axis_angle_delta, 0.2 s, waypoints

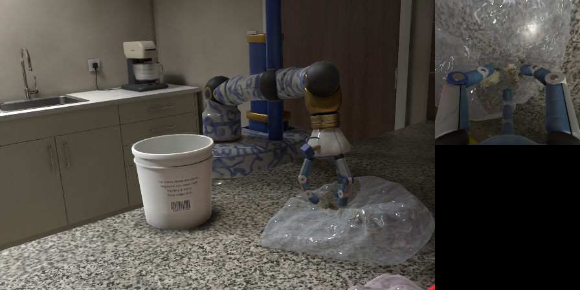R 262 655 52, 3 14 -99, -27 -95 -15, 53, tips 0 -35 147, 30 17 147, -30 17 147. Camera 962 1215 404, -57 -78 -25, -80 60 -5

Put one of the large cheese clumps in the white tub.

gripper: 5.4; thumb: 0.0 0.0 0.0; index: 0.0 0.0 0.0; middle: -0.1 0.0 0.0
